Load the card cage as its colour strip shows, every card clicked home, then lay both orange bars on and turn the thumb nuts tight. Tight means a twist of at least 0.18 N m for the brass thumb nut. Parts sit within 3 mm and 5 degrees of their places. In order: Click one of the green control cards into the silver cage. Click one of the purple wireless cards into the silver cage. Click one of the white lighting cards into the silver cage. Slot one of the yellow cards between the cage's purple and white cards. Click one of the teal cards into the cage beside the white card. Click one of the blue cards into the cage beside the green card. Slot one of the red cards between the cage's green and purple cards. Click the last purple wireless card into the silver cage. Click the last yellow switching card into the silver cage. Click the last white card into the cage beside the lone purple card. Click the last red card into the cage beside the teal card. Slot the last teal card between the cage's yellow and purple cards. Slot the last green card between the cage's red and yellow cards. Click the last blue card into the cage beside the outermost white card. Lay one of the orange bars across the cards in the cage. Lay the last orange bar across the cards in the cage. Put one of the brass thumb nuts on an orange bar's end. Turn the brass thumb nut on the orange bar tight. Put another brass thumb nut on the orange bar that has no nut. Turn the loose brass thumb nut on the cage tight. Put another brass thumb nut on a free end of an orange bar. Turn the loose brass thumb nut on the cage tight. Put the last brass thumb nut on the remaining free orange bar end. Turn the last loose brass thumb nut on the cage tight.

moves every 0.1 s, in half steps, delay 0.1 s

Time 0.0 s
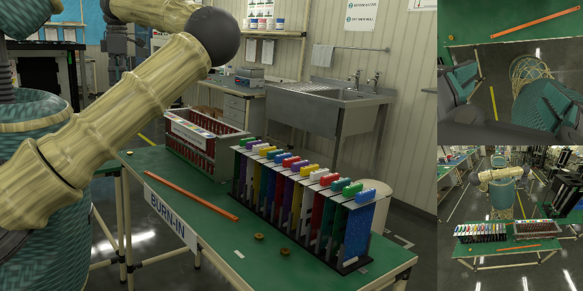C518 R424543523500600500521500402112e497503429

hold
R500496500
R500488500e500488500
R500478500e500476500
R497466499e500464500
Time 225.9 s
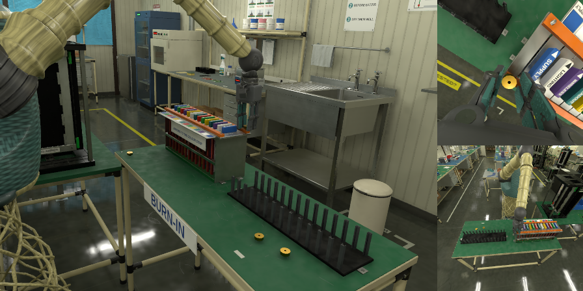C518 R529582556500600499422501563032e439452522

R497484499500464500500
R498482501500434500500
R500488500500406500500e540474443
R502496499500390500500e552476434
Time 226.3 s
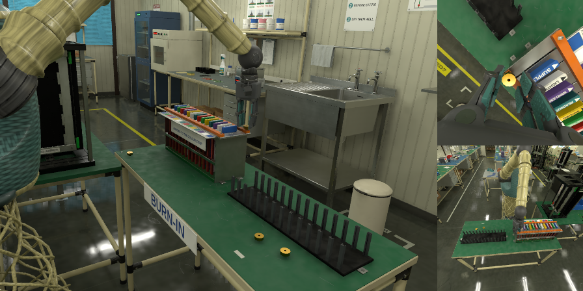C518 R529580556500600499405500531032e440449518

R501500497500386500500
R500498500500386500500
R498498501498386501500
R500498500498386501500e556496435
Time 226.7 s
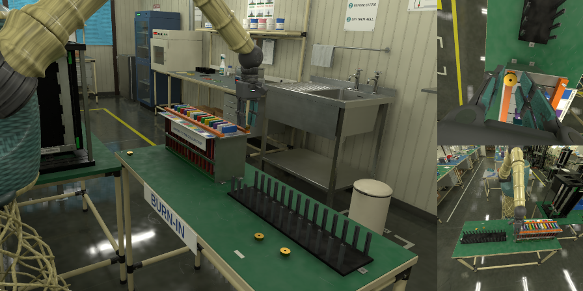C518 R529580556500600499414499449032e451445504

R500500500500386500500
R500500500500386500500
R497500499500386500500
R498498501498384501500e557516432
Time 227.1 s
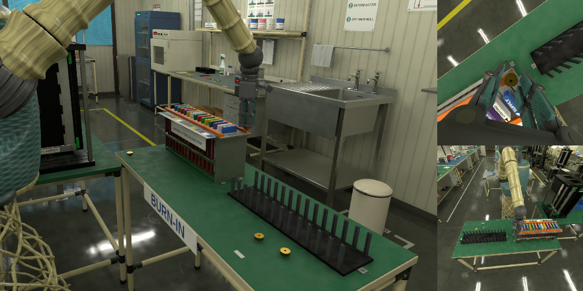C518 R529580556500600499483499402032e463444491

R500500500498386501500
R501500497500386500500
R499500498501386502500
R498498501500386500500
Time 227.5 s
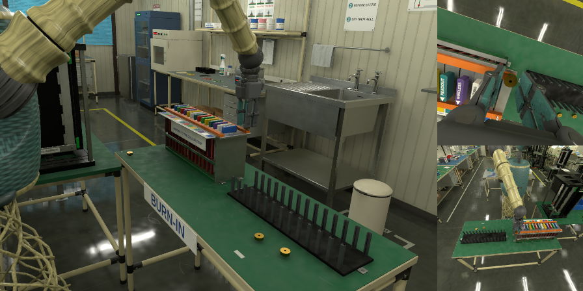C518 R529580556500600499564499423032e474448477

R500498500500386500500e548534447
R500500500498384501500
R502500499500384500500
R500500500500386500500e542540453
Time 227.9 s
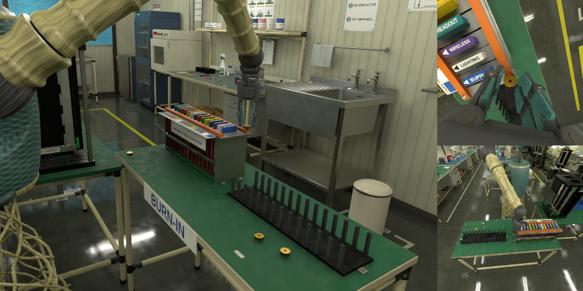C518 R529579556500600498600500497032e484455466

R497500499500386500500
R497500499500388500500
R498500501500390500500e532540466
R498500501500388500500
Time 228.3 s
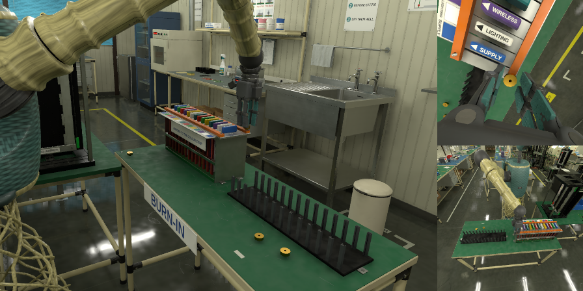C518 R529579556500600499568501573032e492463457

R500500500500388500500
R500500500500392500500e523538476
R500500500498392501500
R498500501500392500500
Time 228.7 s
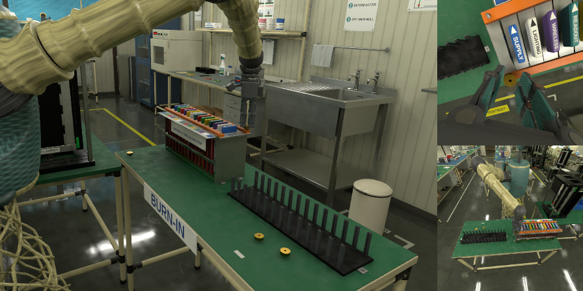C518 R529580556500600499492501600032e498472451

R498498501500402500500e518530480
R497498499500416500500
R500500500500438500500
R498504501500458500500
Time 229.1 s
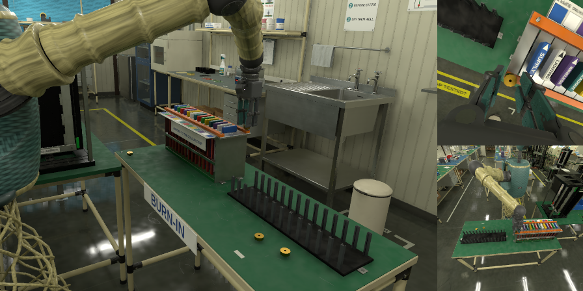C518 R529579556500600499431501572032e501478447

R498510501500480500500
R498516501
hold
R500504500
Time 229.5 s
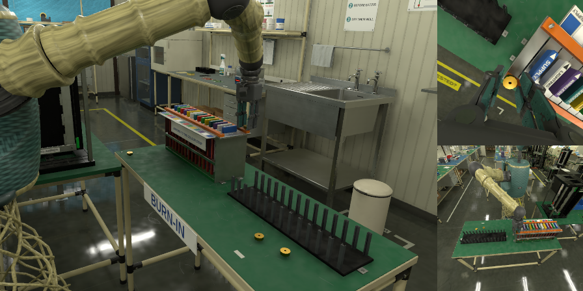C518 R529582556500600499422501562032e502480447

hold
hold
R498500501500500500468
hold
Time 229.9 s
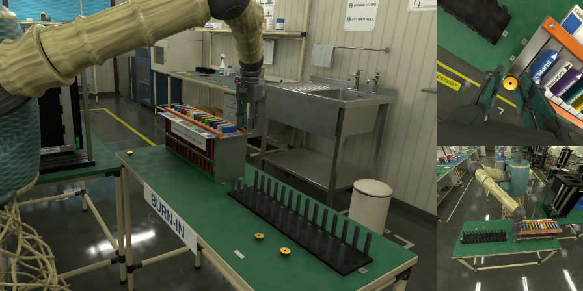C518 R529582556500600499422500563032e502480447

hold
hold
R500498500500508500500
R500498500500528500500e498496505
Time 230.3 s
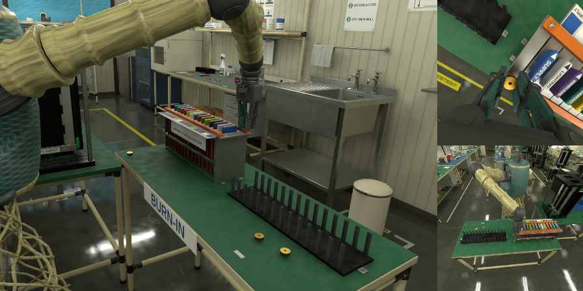C518 R529582556500600499422500563021e502480447

R500498500500554500500
R500498500500584500500e489478511
R500498500500602500500
R500498500500608500500e481468518
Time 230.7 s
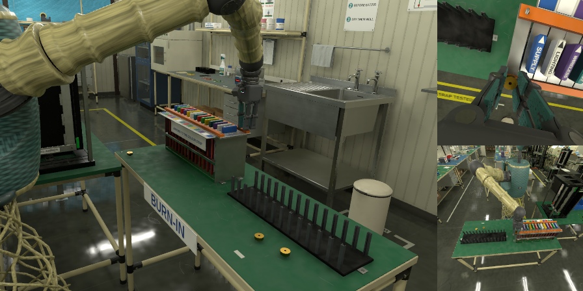C518 R529582556500600499460501592021e501478449

R500498500500610500500
R500498500499610498500e478464521
R500498500499610498500
R500498500500612500500
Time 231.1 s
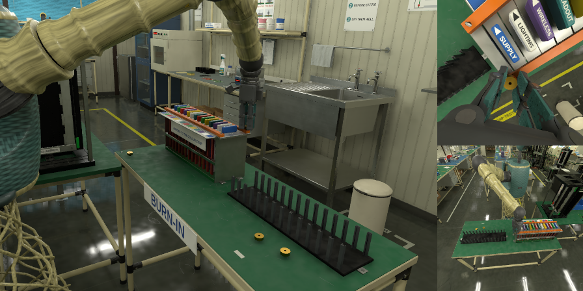C518 R529582556500600499540501592021e497471453

R500498500500612500500e470460533
R500498500499614498500
R500498500499614498500e464460540
R500498500500614500500
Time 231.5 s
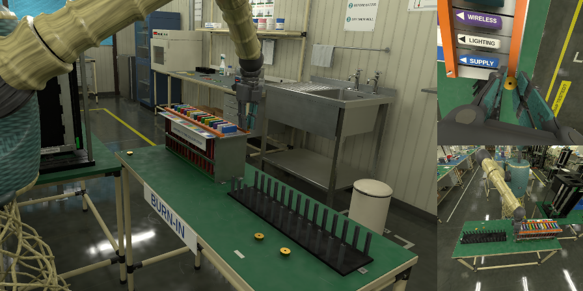C518 R529582556500600499595500530021e491462460

R500498500500614500500
R500500500500616500500e456462552
R498500501498616501500
R498500501498616501500e453470555
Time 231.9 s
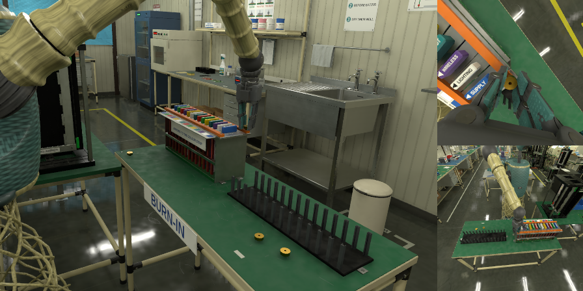C518 R529582555500600500591500457021e482454469

R498500501498614501500
R497500499500614500500
R497500499499614498500
R498500501497614499500e448484564
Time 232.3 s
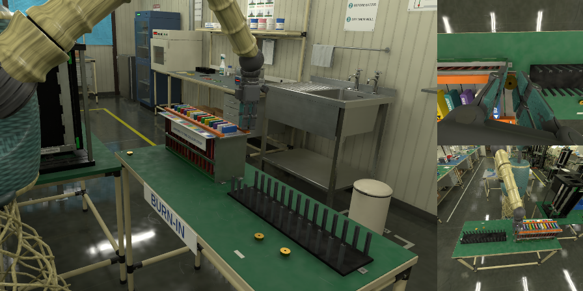C518 R529582555499600499526500404021e472448481

R498500501498616501500
R498500501500616500500
R498500501500614500500
R498500501500614500500
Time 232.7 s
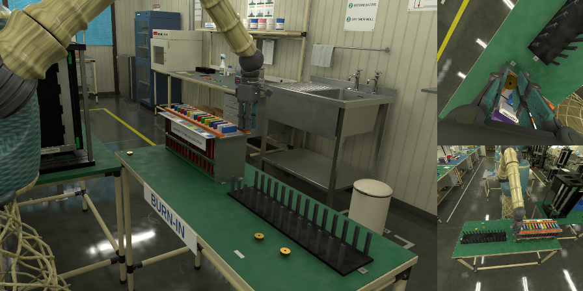C518 R529582555499600499435499424021e461445494

R498502501500614500500
R498502501498616501500e448512564
R498502501498614501500
R498502501498602501500
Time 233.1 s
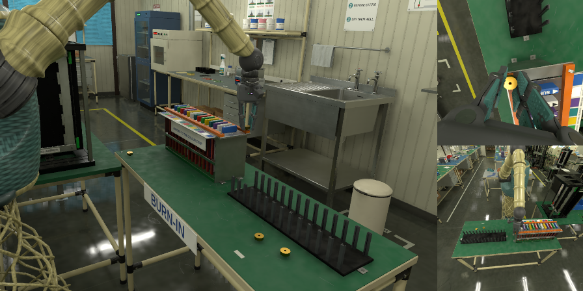C518 R529582555500600500401500489021e450446508

R498502501500590500500
R498502501500570500500
R497502499500548500500
R497502499500526500500
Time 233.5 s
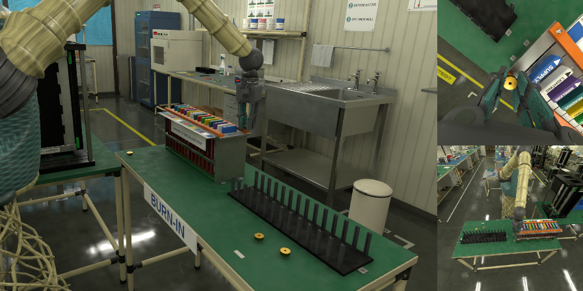C518 R529582555500600499418500557021e441450519

hold
hold
R498502501498498501511
hold
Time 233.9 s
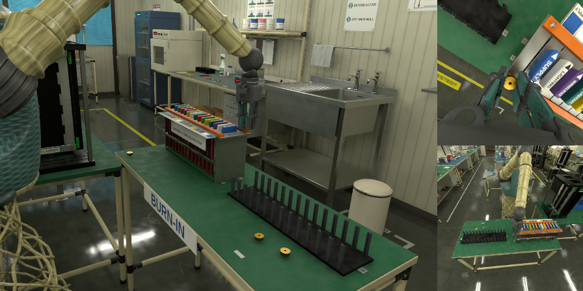C518 R529582555500600499422500563021e439451521

hold
hold
R499498498500498500500
R499490498500478500500
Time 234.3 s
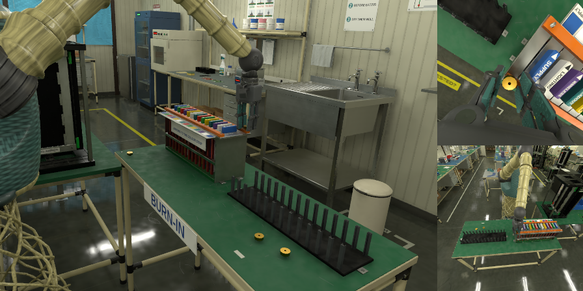C518 R529582555500600499422501562032e439451521

R500480500500452500500
R500482500500422500500
R499492498500400500500e545474439
R500500500500388500500
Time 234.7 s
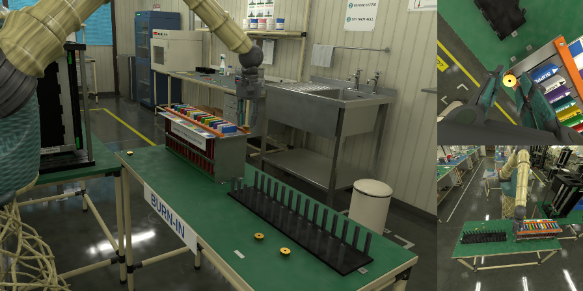C518 R529579555500600499406500533032e442448516

R500500500500386500500
R500498500500386500500
R498498501500386500500
R500498500500384500500e557500432
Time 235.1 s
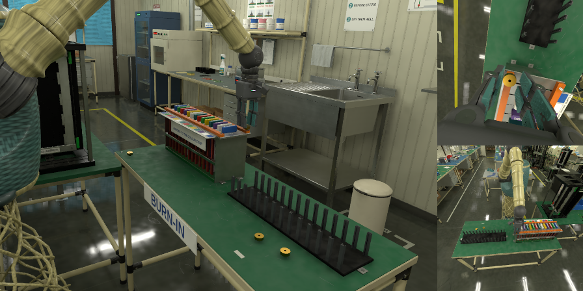C518 R529579555500600499418499442032e453444502

R500500500498384501500
R500500500498386501500
R498500501500386500500e558512434
R498498501500386500500
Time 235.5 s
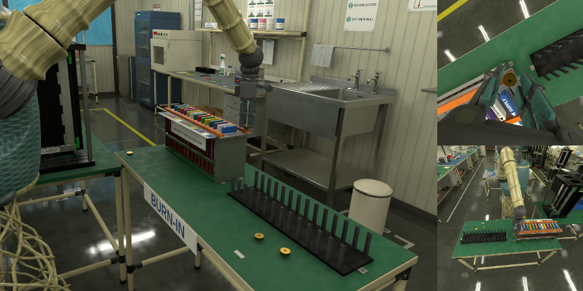C518 R529580555500600498491498400032e464445489

R502498499500384500500
R500500500498386501500
R498500501498386501500e552532441
R498500501500386500500
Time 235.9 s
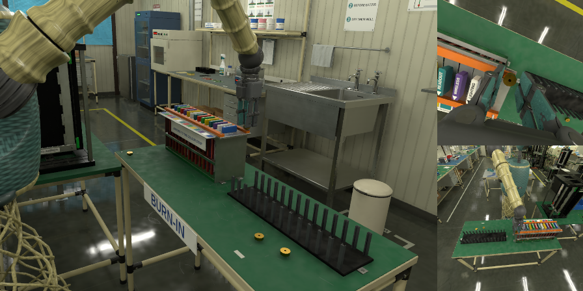C518 R529579555500600498570498428032e476449476

R500500500501384502500
R500500500501384502500
R500500500500386500500
R498500501500386500500e539540457
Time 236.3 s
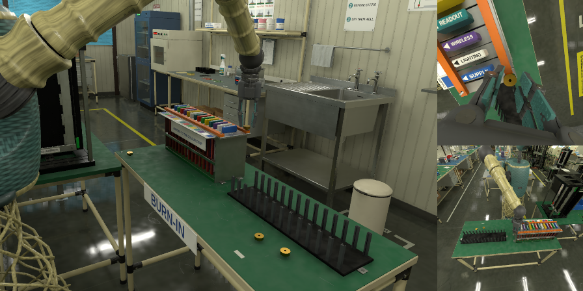C518 R529579555500600499600500507032e486456464

R498500501500386500500
R500500500500388500500e533542463
R498500501500390500500
R498500501500392500500
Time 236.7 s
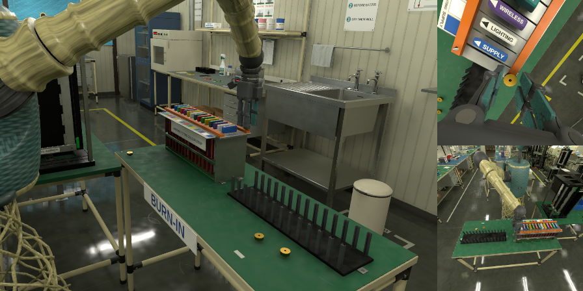C518 R529580556500600499561501579032e493465456

R497500499500390500500e526538474
R498500501500390500500
R500500500500390500500e522536479
R500500500500396500500
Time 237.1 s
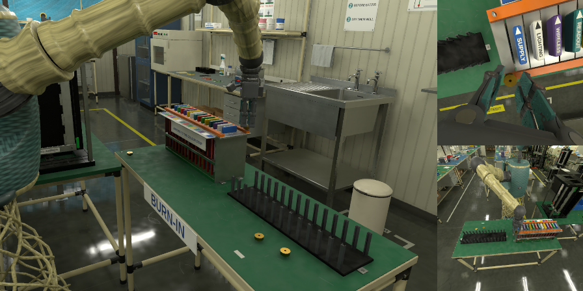C518 R529579556500600499485501599032e499473450

R498500501500406500500
R498498501500424500500e511524489
R498500501500444500500
R500506500500468500500
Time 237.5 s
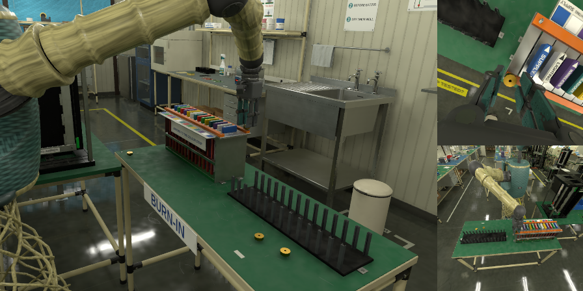C518 R529579556500600499429501570032e502479447

R498516501500488500500
R498516501
R498508501
R498500501500500500500
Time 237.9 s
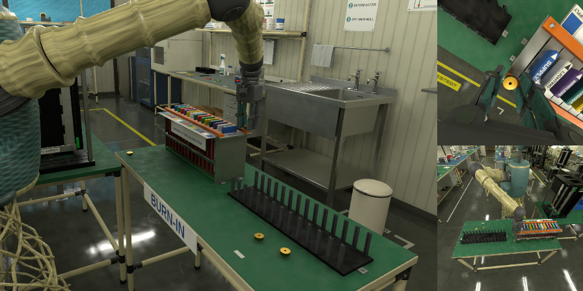C518 R529582556500600499422500563032e503481447

hold
R498500501500500500468
hold
hold
hold
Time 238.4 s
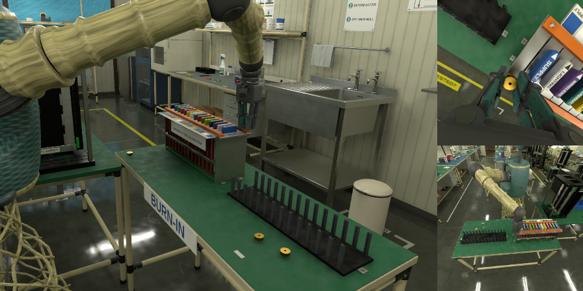C518 R529582556500600499422500563021e503481447

hold
R500498500500516500500
R500498500500538500500e497492503
R500498500500566500500
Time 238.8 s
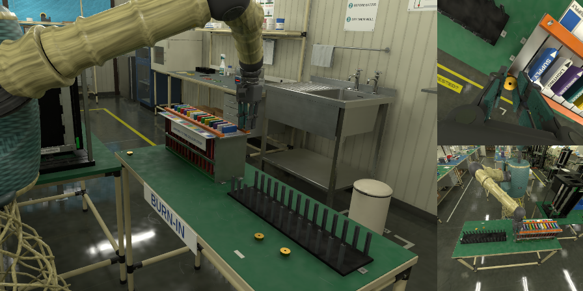C518 R529582556500600499427500569021e502481447

R500498500500592500500e488476513
R500498500500606500500
R500498500500610500500e482466520
R500498500499610498500
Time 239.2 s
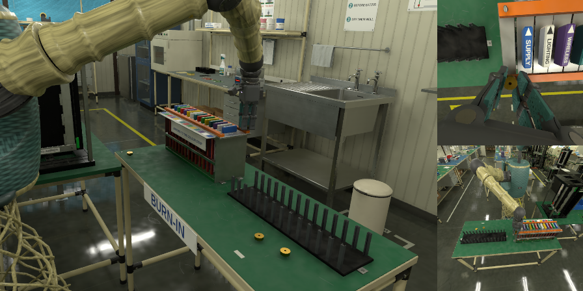C518 R529582556499600499488501599021e500476449

R500498500499610498500e477464524
R500498500499612498500
R500498500500612500500
R500498500500614500500e470460533
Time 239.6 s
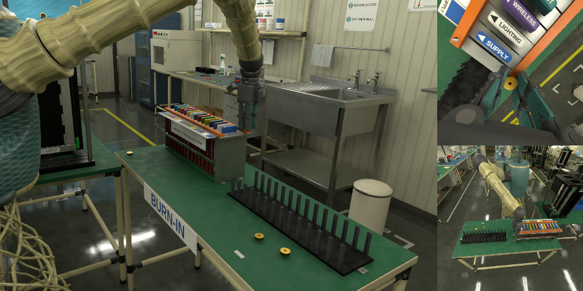C518 R529582556500600499564501577021e495468454

R500498500500616500500
R500500500498616501500
R500500500498616501500e462462545
R498500501497616499500
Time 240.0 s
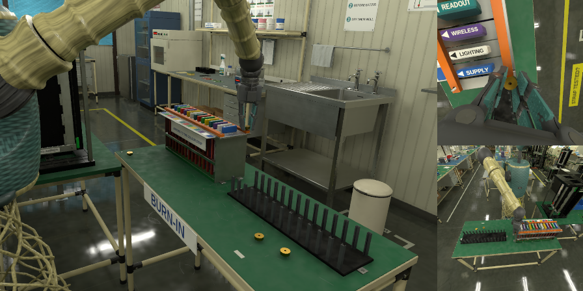C518 R529582556499600499600501501021e488460462

R497500499499616498500e457464549
R497500499500616500500
R497500499500614500500
R498500501498616501500
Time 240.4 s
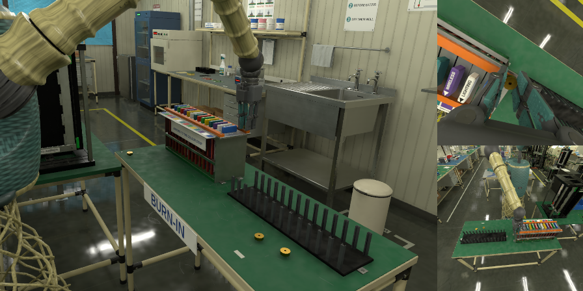C518 R529582555500600500566500425021e480452472

R498500501498614501500
R498500501500614500500e449480561
R498500501500614500500
R497500499500616500500
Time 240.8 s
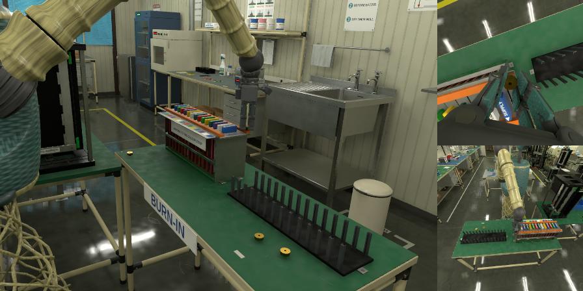C518 R529582555499600499486499401021e469447485

R498500501498614501500e446494564
R498500501498614501500
R498502501498614501500
R498502501497616499500e447508566
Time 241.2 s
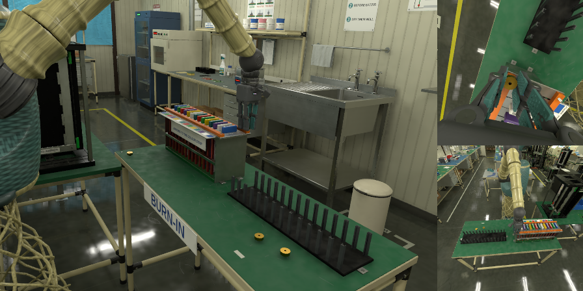C518 R529582555499600500416499446021e458445498

R498502501497616499500
R498502501500610500500
R498502501500598500500
R498502501500582500500
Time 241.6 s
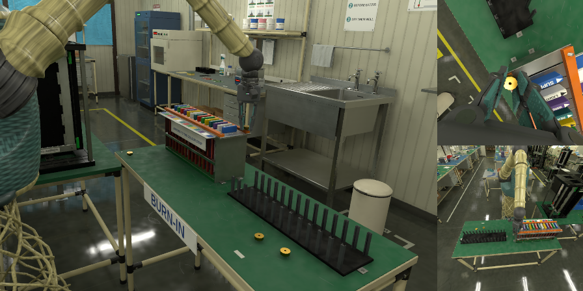C518 R529582555500600499404500526021e447448511

R498502501500560500500
R498502501500540500500
hold
R498502501500504500500
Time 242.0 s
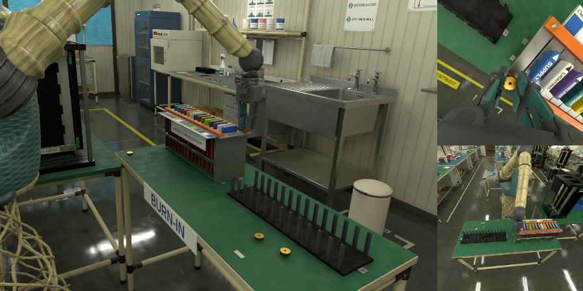C518 R529582555500600499422500562021e441451519

hold
hold
R498502501500498500511
hold
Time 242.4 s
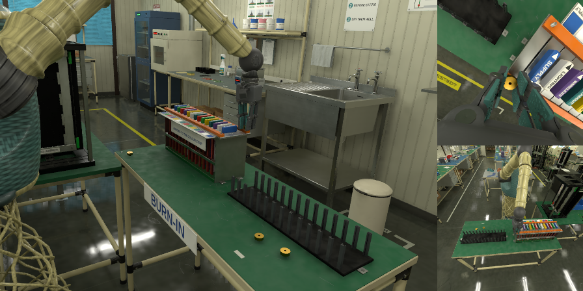C518 R529582555500600499422500563021e440451520

hold
hold
R499494498500490500500
R499484498500468500500
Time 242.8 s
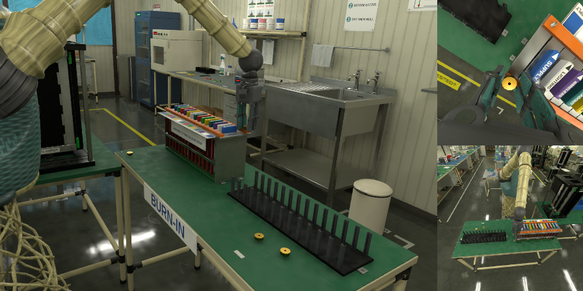C518 R529583555500600499421500562032e440451520

R500480500500442500500
R500486500497414499500
R500496500497392499500e546480441
R500500500500384500500
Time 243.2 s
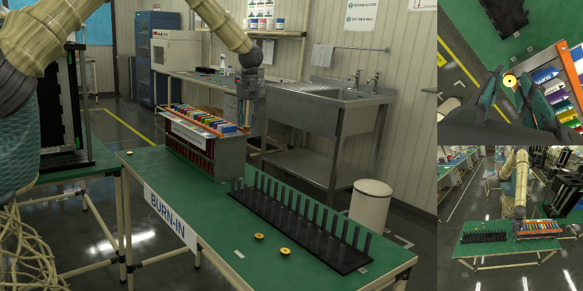C518 R529580555500600498401501516032e444447513

R500498500501384502500
R499498498498386501500
R498498501500386500500
R499500503500384500500e557502432
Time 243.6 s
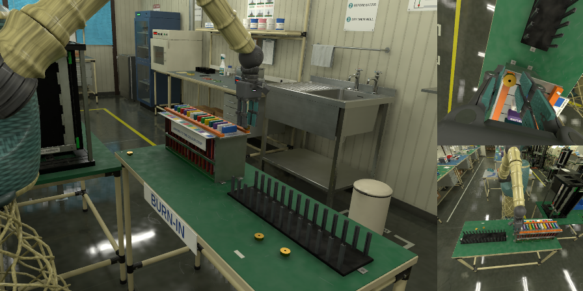C518 R529580555500600498424499435032e455444500

R500500500500386500500
R501500497498386501500
R500498500498386501500
R499498503500386500500e556520435
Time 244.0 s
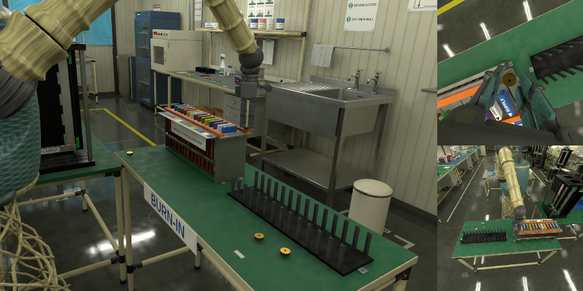C518 R529580555500600498500498400032e466445486

R498500501500386500500
R499502498500384500500
R500500500498386501500
R498498501498386501500e549536444
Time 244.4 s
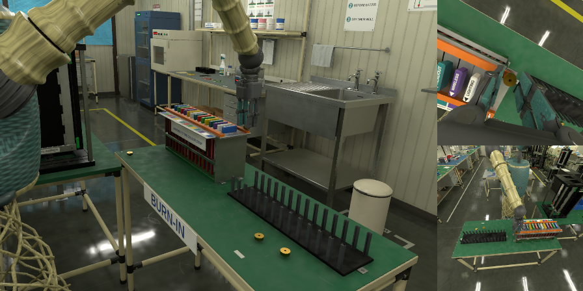C518 R529580555500600499576499435032e477450473

R498500501500386500500
R499500498501386502500
R500500500500384500500
R498500501500384500500e538542459
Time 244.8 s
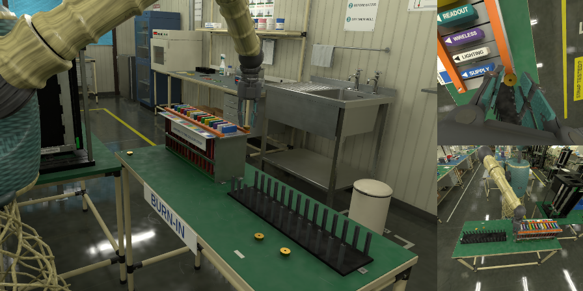C518 R529579555500600499599500514032e487458462

R498500501500386500500
R500500500500390500500
R500500500500390500500e529540471
R498500501498390501500
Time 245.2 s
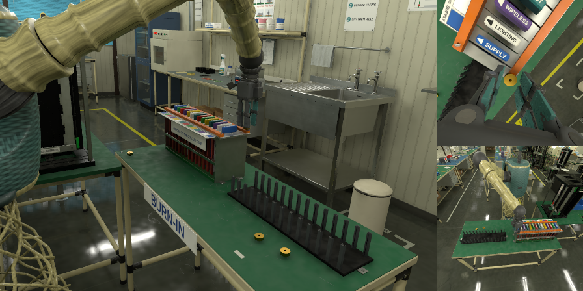C518 R529579555500600499555501584032e494466455

R498500501500390500500e525540475
R498500501500388500500
R500500500500392500500
R498500501500400500500e518532484
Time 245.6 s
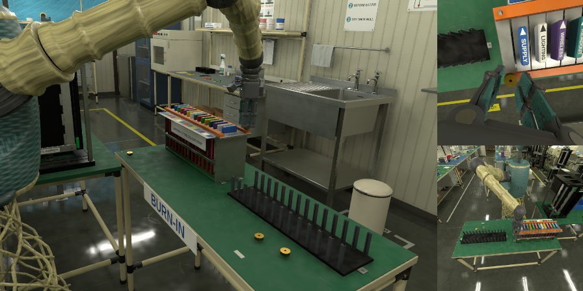C518 R529580555500600499476501597032e499474449

R498500501500412500500
R498500501500432500500
R500500500500454500500
R498510501500476500500
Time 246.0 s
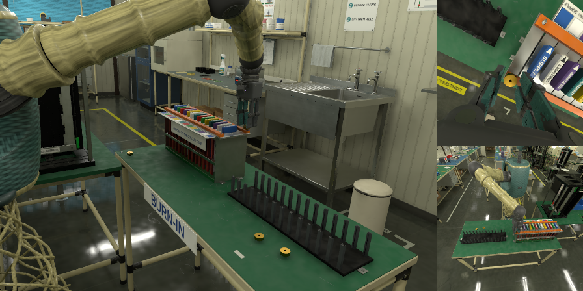C518 R529580556500600499426501568032e502479446

R498520501
R498516501
hold
R500498500500500500500
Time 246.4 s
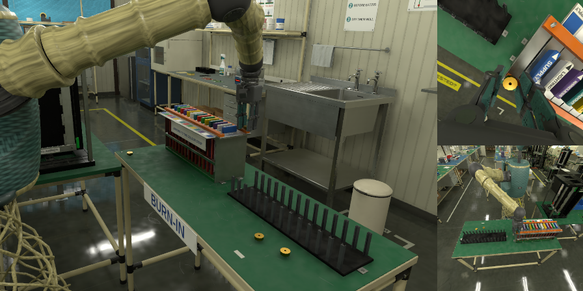C518 R529583556500600499422501563032e503481447

hold
hold
R498500501500500500468
hold
